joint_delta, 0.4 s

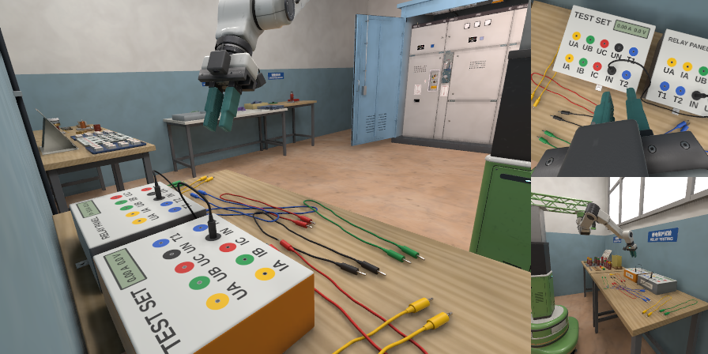R joints 88 105 -111 122 91 -34 -1, 785 -238 275, 45 26 -86, 53 -85 3, 22. Torso joints 575. Base. Camera 999 238 335, -52 -80 -31, -83 56 -6

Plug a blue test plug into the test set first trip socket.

R509469592356737264043500 B500500500
